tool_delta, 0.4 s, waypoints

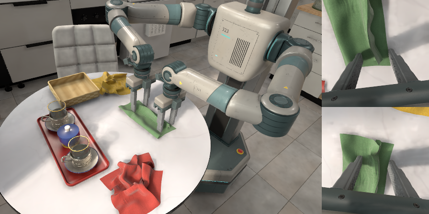R -27 657 775, -1 100 0, 72 0 69, 60. L 92 657 661, 0 100 0, 72 0 69, 60. Camera 1409, 7 64 76, 99 -11 0

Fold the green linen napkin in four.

R500500500500500500470 L500500500500501500470
